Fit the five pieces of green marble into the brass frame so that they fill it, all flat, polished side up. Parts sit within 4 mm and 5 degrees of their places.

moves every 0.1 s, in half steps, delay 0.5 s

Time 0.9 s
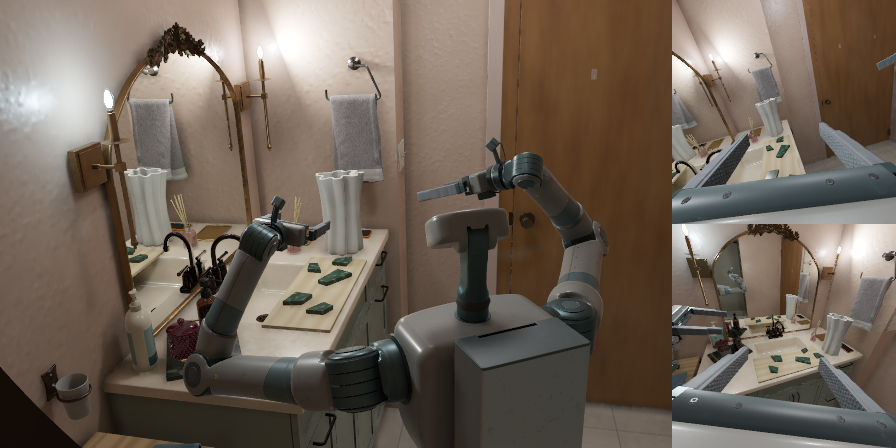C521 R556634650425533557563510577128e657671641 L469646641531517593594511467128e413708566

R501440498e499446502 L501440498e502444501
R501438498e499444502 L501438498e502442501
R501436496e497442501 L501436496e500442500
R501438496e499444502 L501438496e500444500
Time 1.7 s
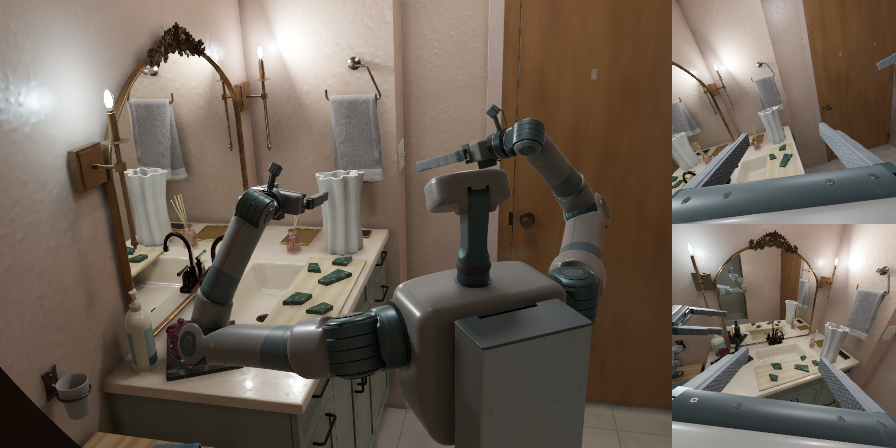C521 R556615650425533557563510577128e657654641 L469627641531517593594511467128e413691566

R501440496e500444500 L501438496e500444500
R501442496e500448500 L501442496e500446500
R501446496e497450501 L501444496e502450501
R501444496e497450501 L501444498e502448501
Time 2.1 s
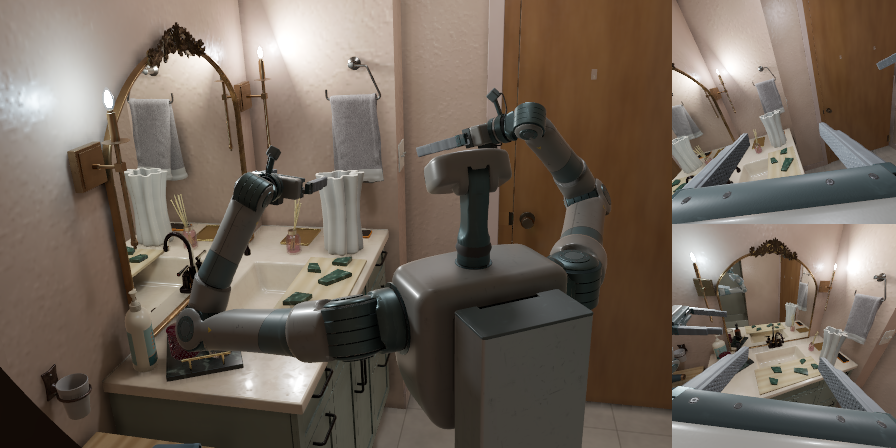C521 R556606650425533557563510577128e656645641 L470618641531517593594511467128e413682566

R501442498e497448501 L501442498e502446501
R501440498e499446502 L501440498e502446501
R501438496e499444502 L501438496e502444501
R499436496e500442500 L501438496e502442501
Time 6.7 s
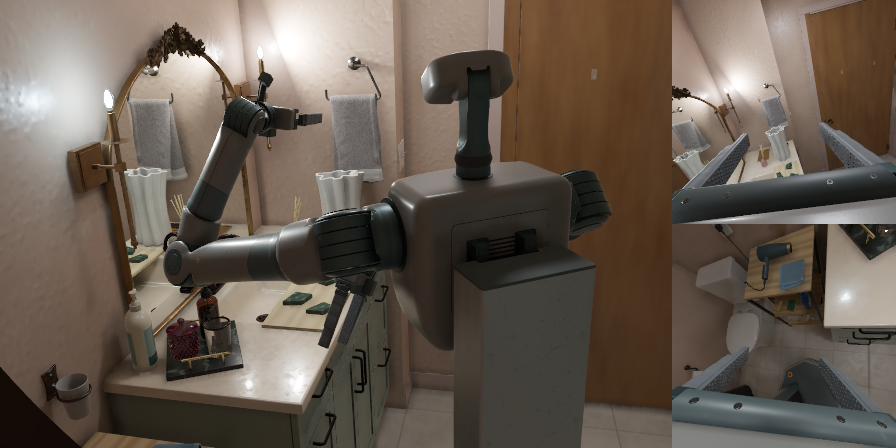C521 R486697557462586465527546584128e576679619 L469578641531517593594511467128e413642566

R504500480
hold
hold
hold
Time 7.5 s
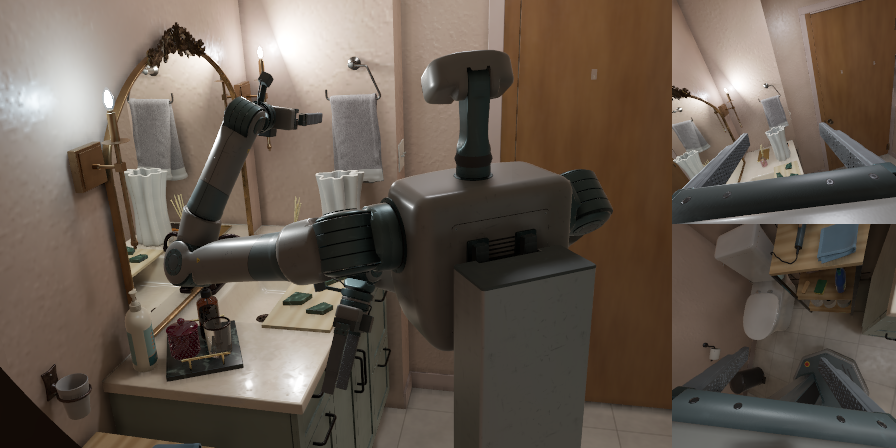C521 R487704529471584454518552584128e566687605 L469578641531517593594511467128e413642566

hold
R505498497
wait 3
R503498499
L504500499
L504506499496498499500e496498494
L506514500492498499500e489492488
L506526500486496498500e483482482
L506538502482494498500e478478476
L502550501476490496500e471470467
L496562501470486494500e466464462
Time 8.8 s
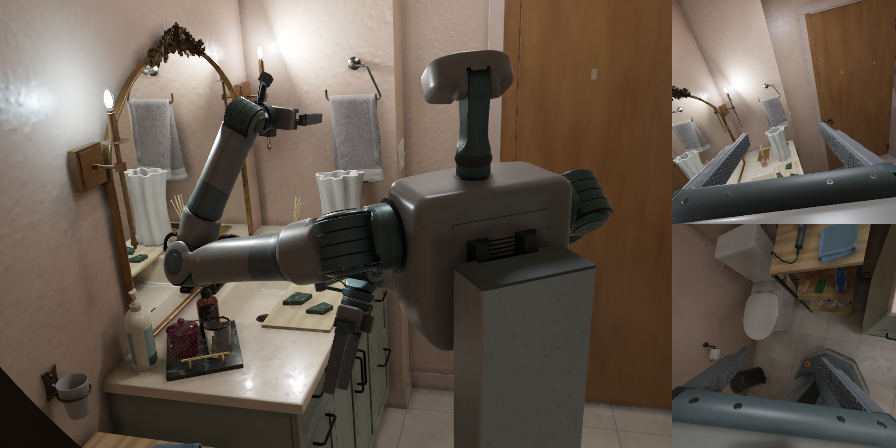C521 R487704529471584454518552584128e566687605 L469578641531517593594511467128e413642566

L488574498466482493500e461458452
L478586495463476490500e459454445
L466598489459470489500e460450441
L451610482456464488500e457448431
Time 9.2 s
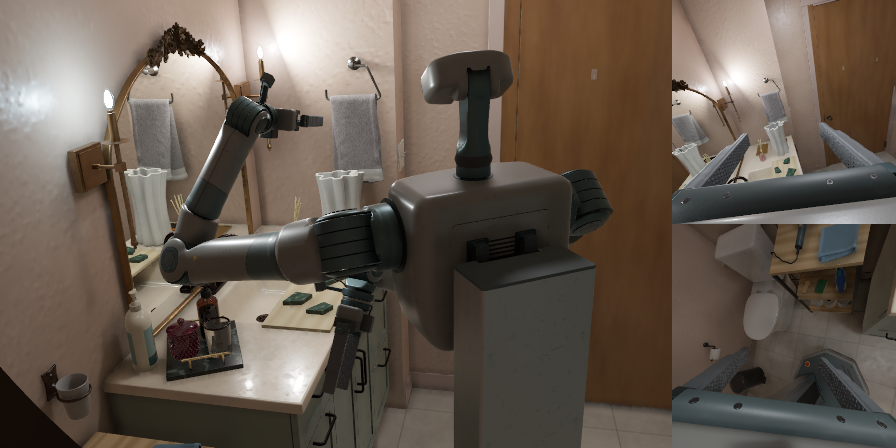C521 R487704529471584454518552584128e566687605 L469582642530522593594508468128e411640563

L437618473454458485500e459448426
L422626462453452483500e458448415
L408632447454446481500e463448408
L396636432454440481500e463448400
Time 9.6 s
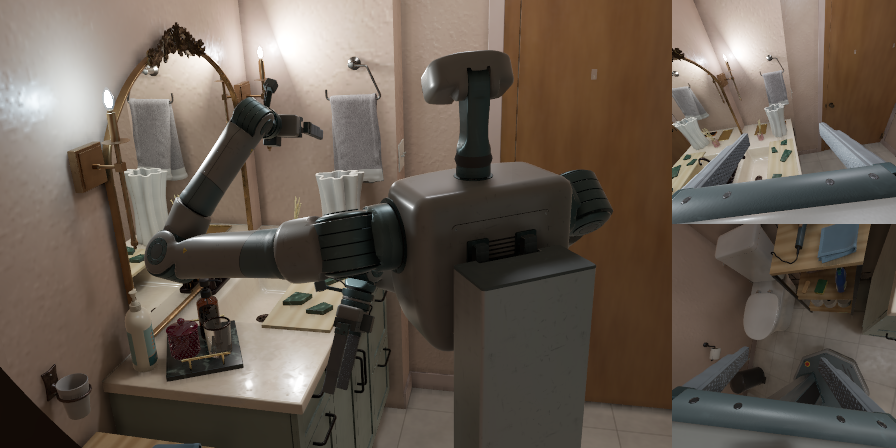C521 R487704529471584454518552584128e566687605 L468593642523536590597500476128e406633557

L386638418454434479500e467452395
L381636402457430477500e473456390
Re499498502 L377634388459424478500e478462388
L379630374463422479500e482466389
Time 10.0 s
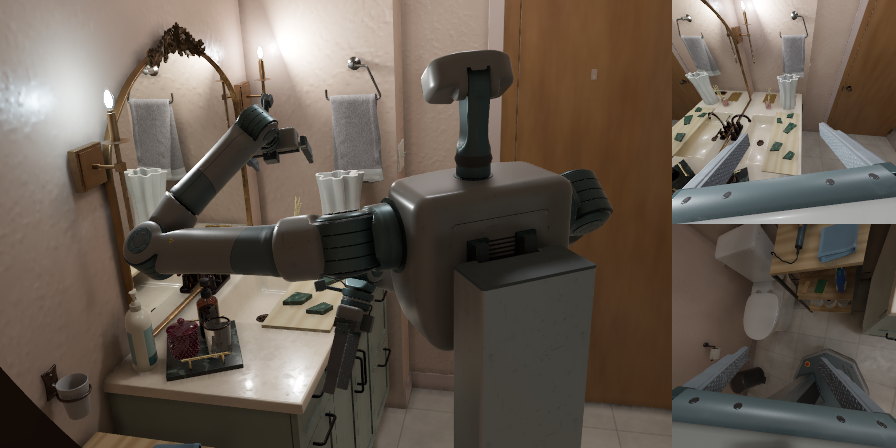C521 R487704529471584454518552584128e566687605 L459611639508556583599489498128e399625546

L385626361465420478500e488474389
L395618352467418479500e492482390
Re502494501 L405610347471420480500e498486392
Re501496503 L418604345472422482500e502490398
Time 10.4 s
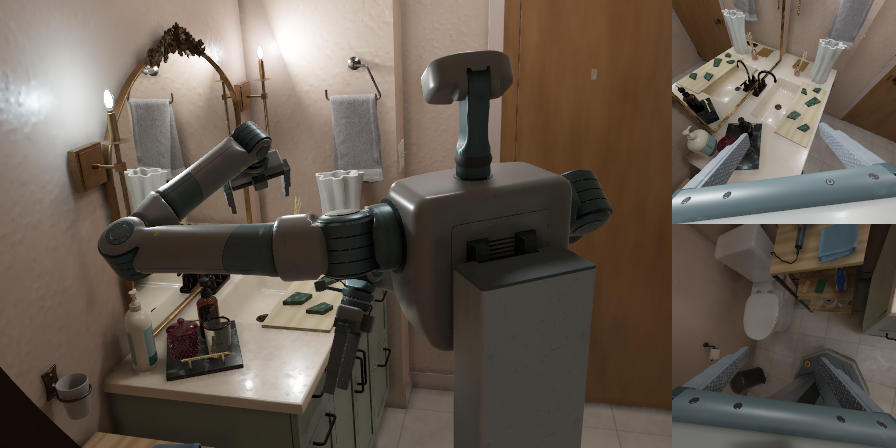C521 R487704529471584454518552584128e566687605 L441632628490574566592481535128e394618530

L432596347476426484500e506498403
L445588352477430486500e508502410
Re497504497 L459578362479436487500
L470570372480442489500
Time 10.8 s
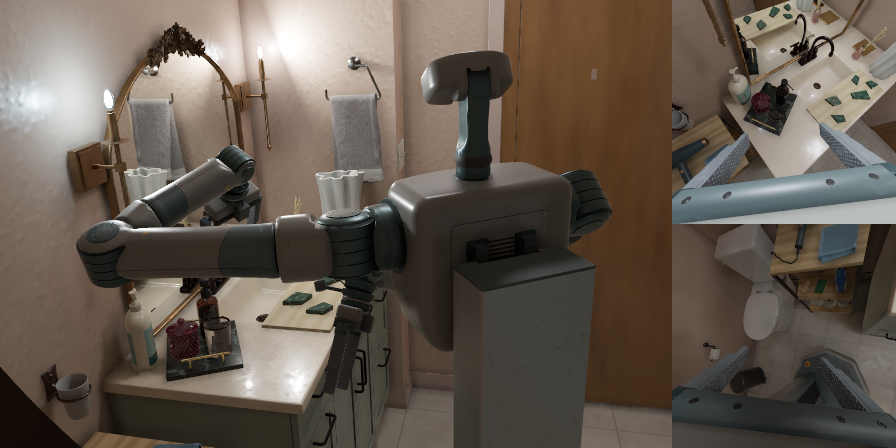C521 R487704529471584454518552584128e566686605 L420655605475588540562482577128e391612507

L480558386484450491500
L487548403487458494500
L494538422489466494500
L498528441493474496500
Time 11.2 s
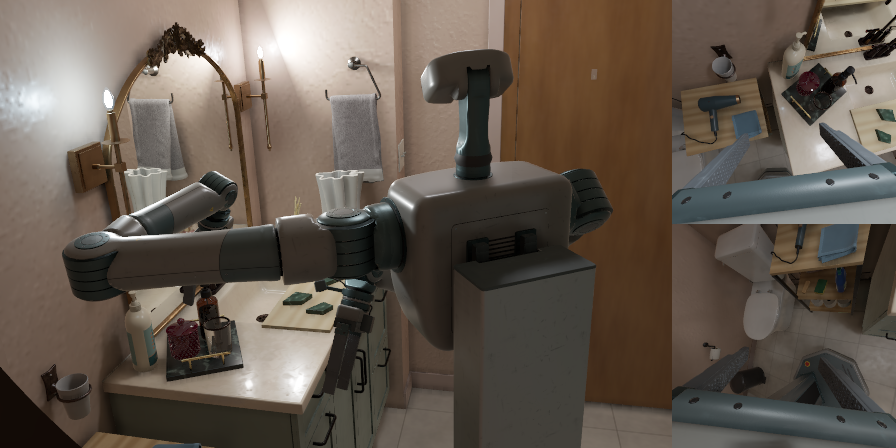C521 R487704529471584454518552584128e566686605 L409671582472594518525490596128e392612492

L502518461495482496500
hold
hold
L503498497
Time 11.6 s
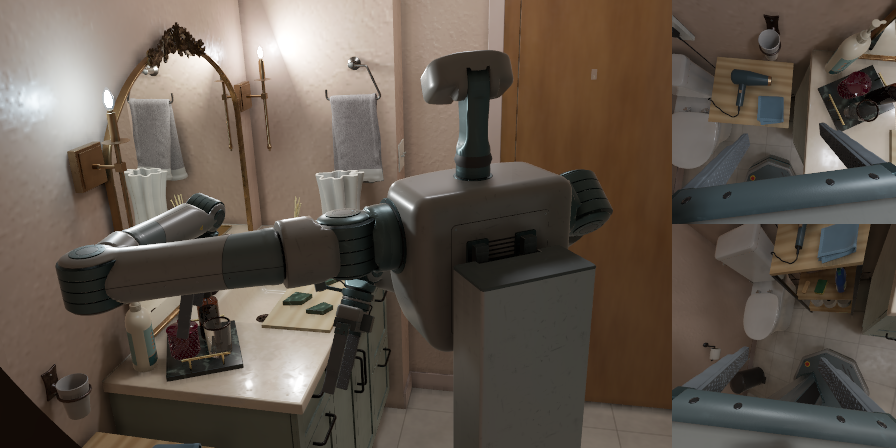C521 R487704529471584454518552584128e566687605 L405679566474597503500496600128e394613484

hold
hold
hold
hold
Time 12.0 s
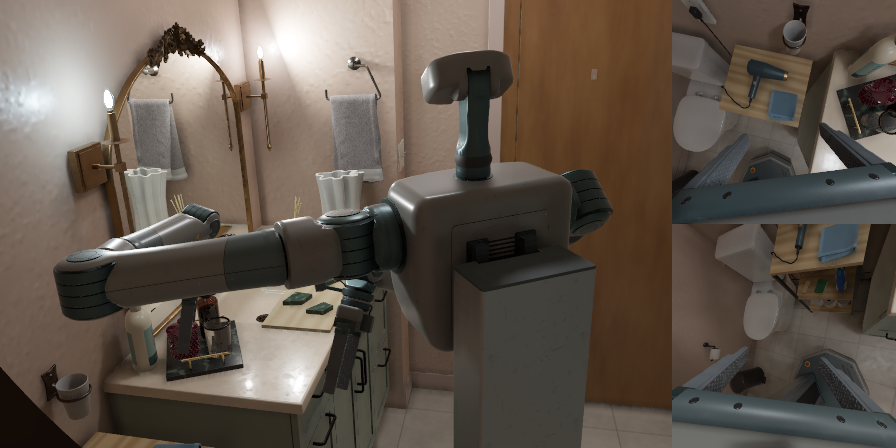C521 R487704529471584454518552584128e566687605 L405683558476597497488500599128e395613480

L505496497
hold
hold
L505496497
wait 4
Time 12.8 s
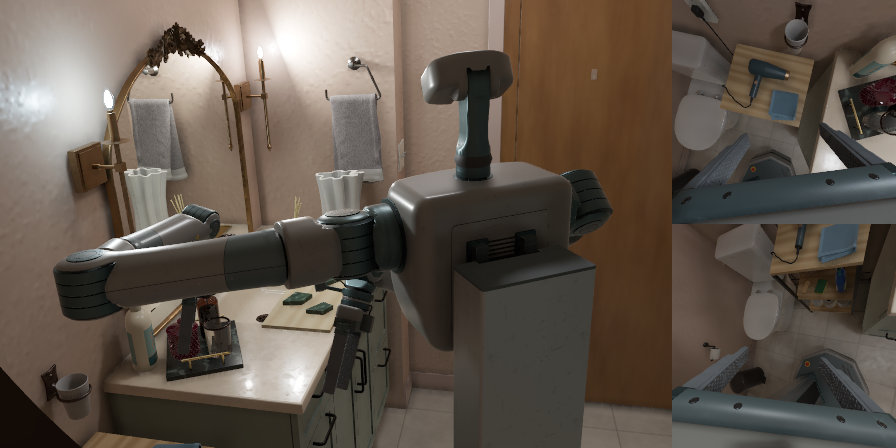C521 R487704529471584454518552584128e566687605 L405683558476597497488500599128e395612480

B502498501
B505495502
B509492503
B512489503
B515486504
B518483505
B522480506
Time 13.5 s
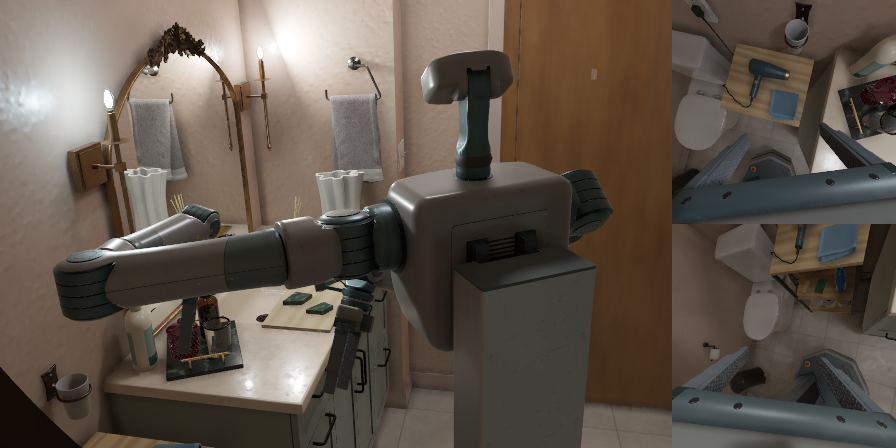C521 R487704529471584454518552584128e566687605 L405683558477597497488500599128e395612480

B525477507
B527475508
B530473509
B533470510
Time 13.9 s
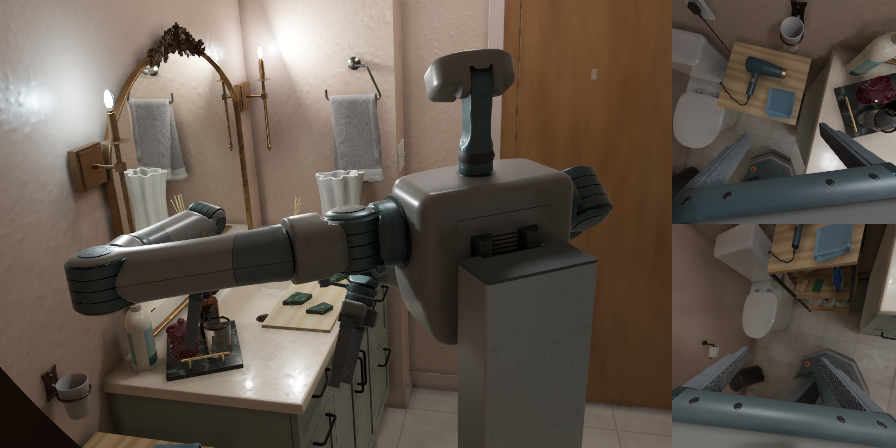C521 R490704535472584454517552584128e568687611 L408683563477597497487500599128e398613484

B536467511
B538465511
B541463512
B543461513
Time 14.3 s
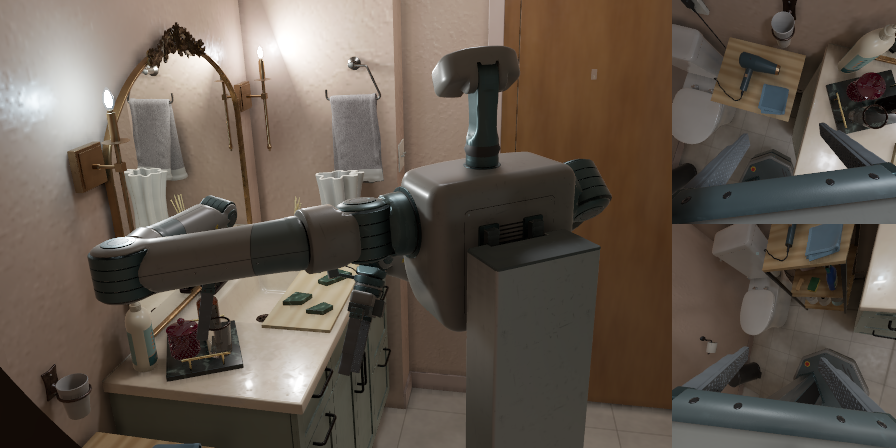C521 R495704546473584453515552584128e572687623 L413683572477597496485500599128e404613493

B546459513
B548457513
B550455514
B551453516
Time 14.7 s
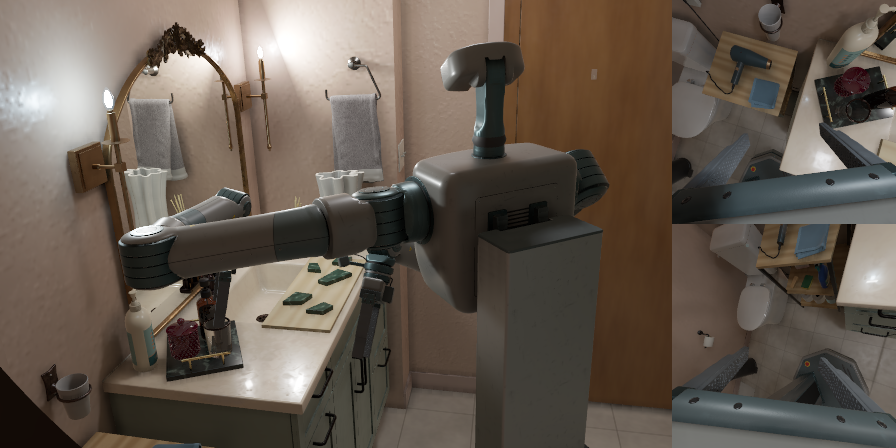C521 R504704565474584452512552585128e578687646 L420683588477597495481500598128e415613510

B553452516
B554451516
B555450516
B557449517
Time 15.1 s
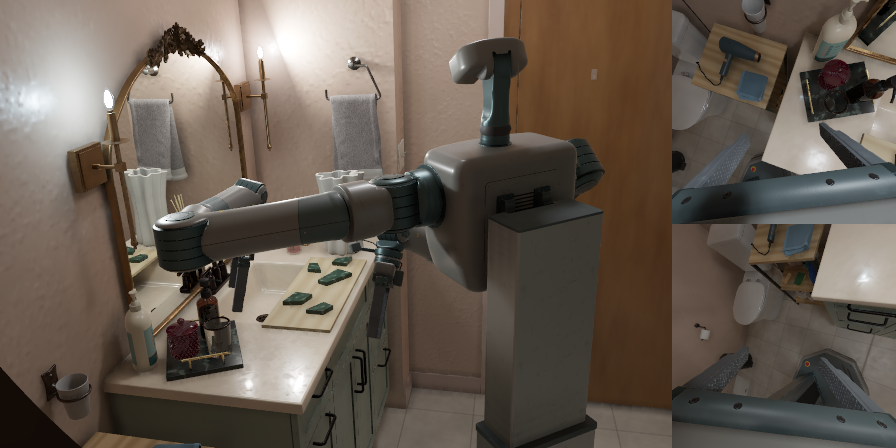C521 R511704583476584452509552585128e582687664 L427683604477597495478500598128e423613523

B558448517
B559447517
B559446517
R504498499 B560446517
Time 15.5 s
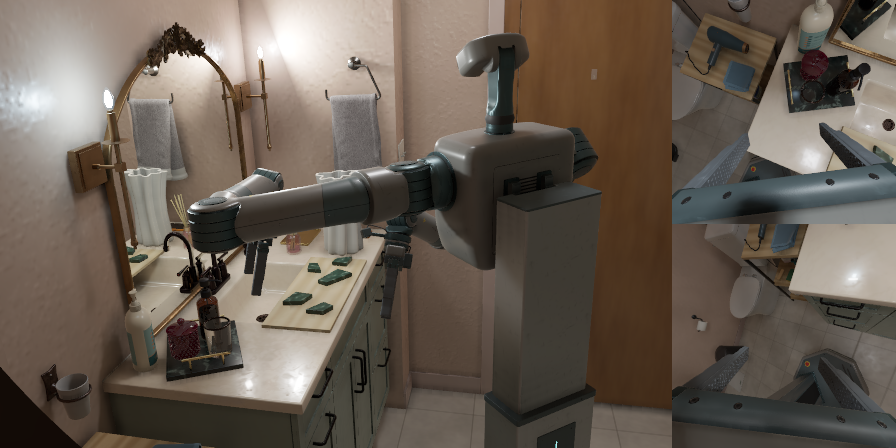C521 R521704611478584450505552585128e588687698 L436683627477597493473500596128e437612549

B560446517
B560446517
B560446518
B559447518
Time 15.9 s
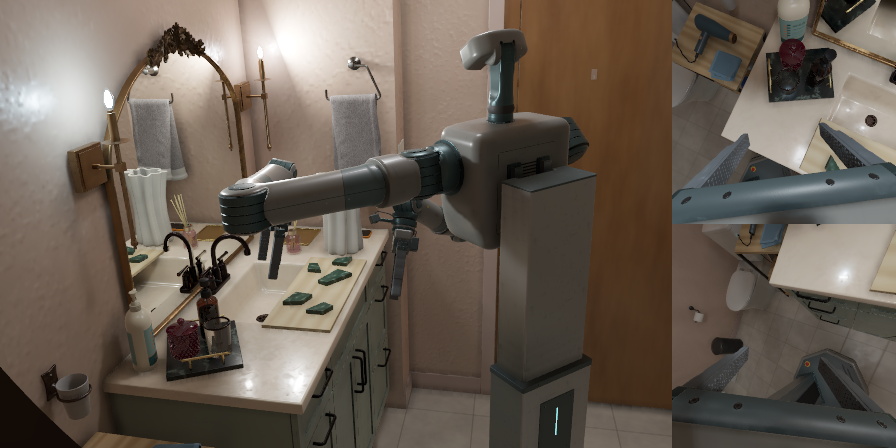C521 R528704635481584450501552586128e591687721 L442683648478597492469500595128e446612566

B559447517
B558447517
B558448517
B556449517
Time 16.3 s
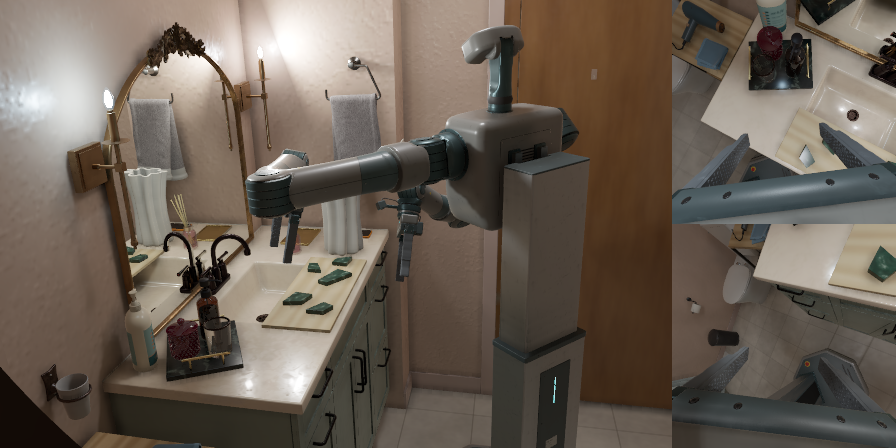C521 R536704664483584449497552586128e594687753 L449683672478597491464500593128e457612590

B555450516
B554451516
B552453515
B550455515
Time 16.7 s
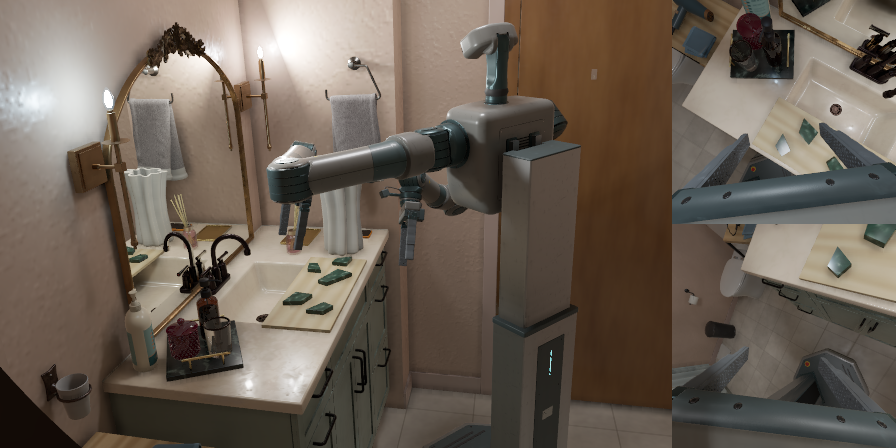C521 R542704695486584448492552585128e595687791 L455683699478597490459500591128e468612621

B548456514
B547458514
B545459513
B543462512
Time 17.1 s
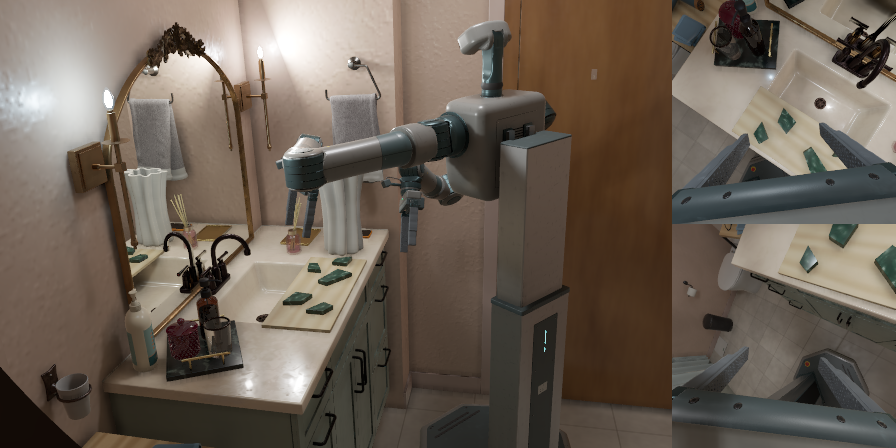C521 R546704721488584447488552585128e594687820 L459683721479597489455500589128e476612644

B540464511
B537466511
B534468510
B531471509
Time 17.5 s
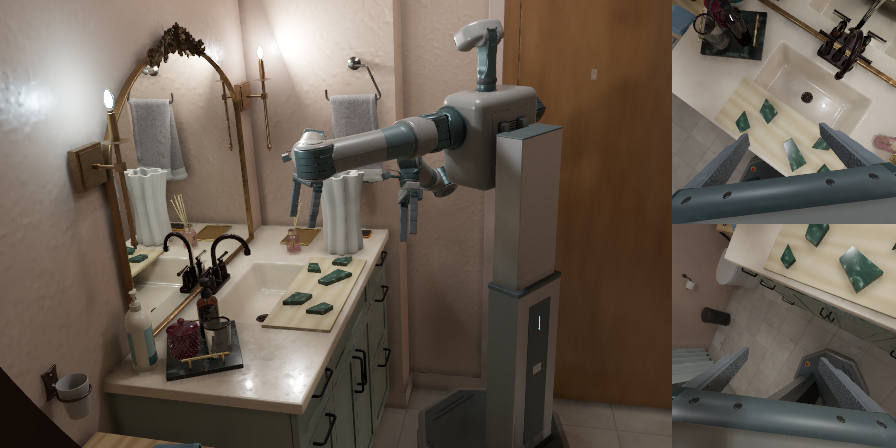C521 R548704742490584447485552584128e593687839 L461683738479597488452500588128e480612659

B529474508
B526476508
B523479507
B520482506
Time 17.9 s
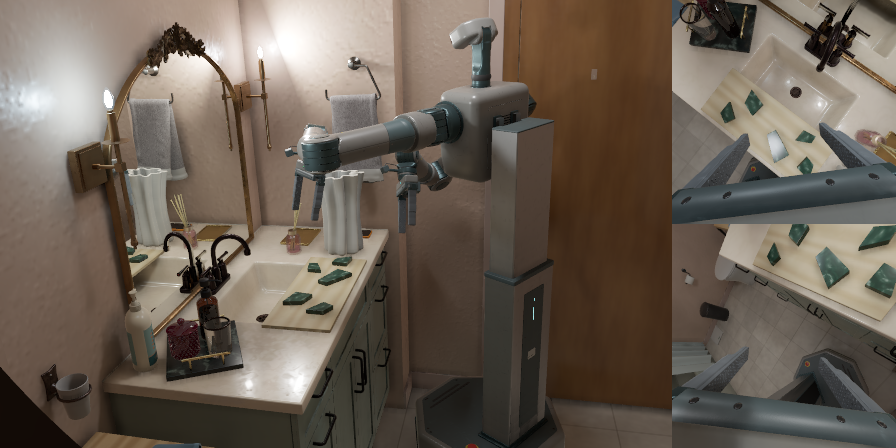C521 R549704761492584446483552584128e591687860 L463683755480597488449500586128e484612677

B517485505
B514487504
B510490503
B507493502
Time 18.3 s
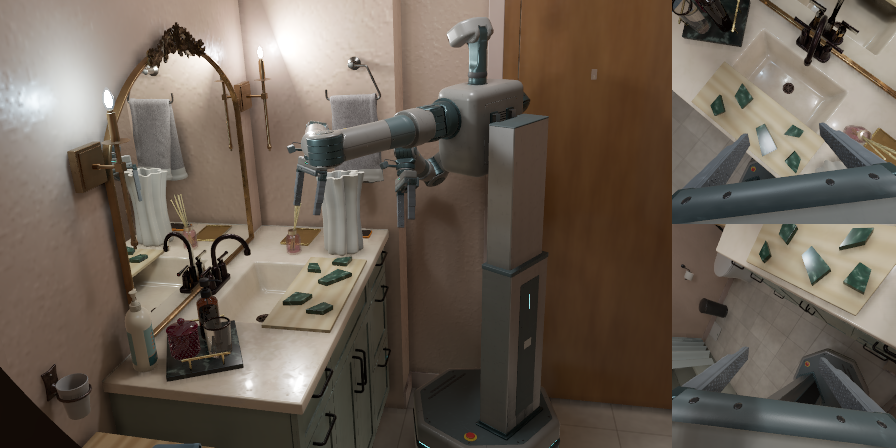C521 R550704776493584446480552583128e589687878 L464683768480597487447500585128e488612692

hold
hold
hold
hold
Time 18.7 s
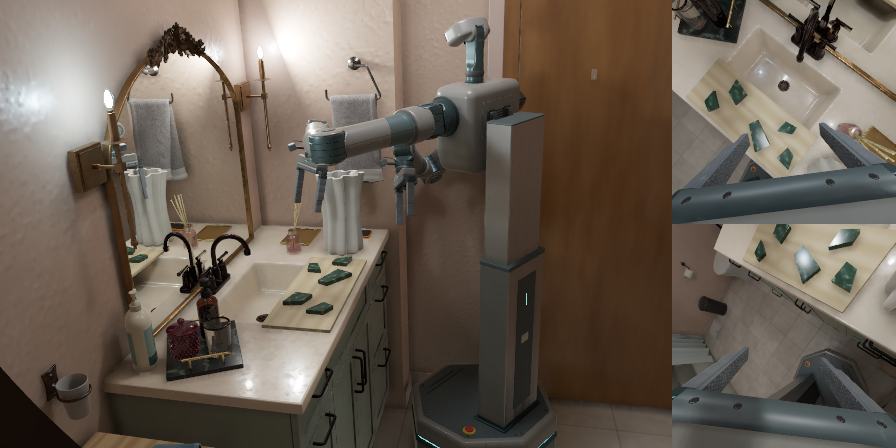C521 R550704783494584446480552583128e588687885 L464683773480597487446500584128e489612697

hold
hold
L504510501
L505526497
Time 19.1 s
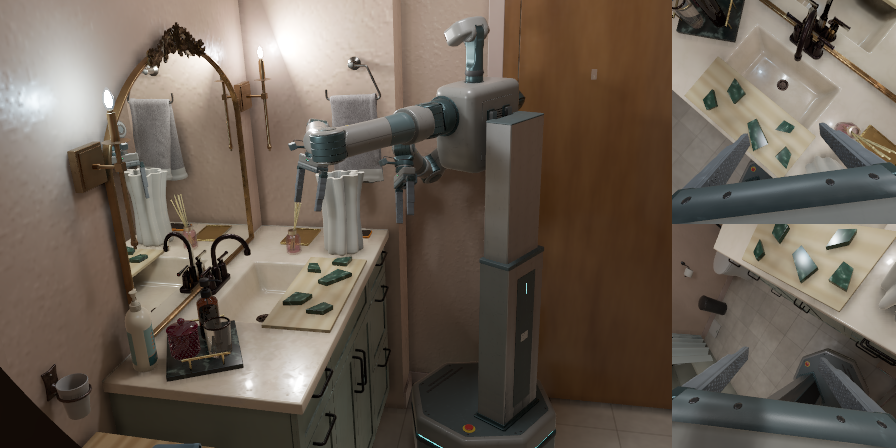C521 R550704784494584446479552583128e588687887 L464683775480597487446500584128e489612699

L508554496
L508580494500500500497
L509608497
L511630497499500502475
